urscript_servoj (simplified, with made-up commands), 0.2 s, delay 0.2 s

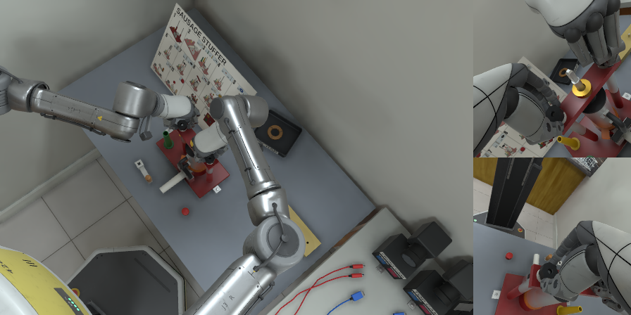R joints 69 21 -71 70 109 -85 -93, 584 15 260, 0 -1 -100, -87 49 -1, 11, tips 15 32 134, 16 70 135, 7 47 76, -11 44 68. L joints 37 47 -59 114 31 -61 42, 605 144 259, 0 1 -100, -86 51 1, 22, tips 15 -31 134, 26 -69 135, 6 -69 134, -11 -44 67. Torso joints 911. Base. Camera 324 -217 1340, 27 15 -95, 65 -76 7
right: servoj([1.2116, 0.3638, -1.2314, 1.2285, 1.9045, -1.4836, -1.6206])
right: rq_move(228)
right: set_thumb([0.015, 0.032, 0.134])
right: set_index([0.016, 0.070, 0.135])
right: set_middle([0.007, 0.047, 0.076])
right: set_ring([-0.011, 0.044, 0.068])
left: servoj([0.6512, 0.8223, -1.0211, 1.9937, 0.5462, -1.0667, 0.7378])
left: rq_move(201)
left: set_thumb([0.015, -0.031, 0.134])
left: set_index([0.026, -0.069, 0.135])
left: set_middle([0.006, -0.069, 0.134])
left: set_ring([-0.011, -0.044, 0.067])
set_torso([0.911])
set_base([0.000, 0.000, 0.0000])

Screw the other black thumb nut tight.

right: servoj([1.1186, 0.6031, -1.2932, 1.6385, 1.6431, -0.9136, -0.7148])
right: rq_move(255)
right: set_thumb([0.017, 0.052, 0.128])
right: set_index([0.019, 0.050, 0.128])
right: set_middle([0.007, 0.048, 0.071])
right: set_ring([-0.011, 0.045, 0.063])
left: servoj([0.9416, 0.9339, -1.2092, 1.8162, 1.4633, -0.7808, -0.4037])
left: rq_move(239)
left: set_thumb([0.017, -0.050, 0.128])
left: set_index([0.024, -0.061, 0.133])
left: set_middle([0.007, -0.062, 0.131])
left: set_ring([-0.011, -0.045, 0.062])
